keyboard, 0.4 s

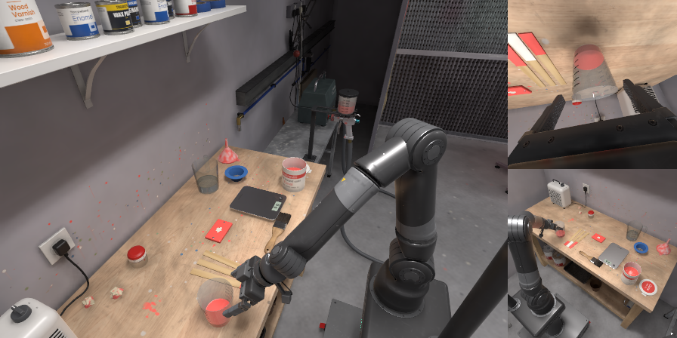R -86 748 461, -67 74 8, -12 0 -99, 110. Camera 876, -2 58 82, 100 3 0

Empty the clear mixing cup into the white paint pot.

> a34 f39 w3 x4
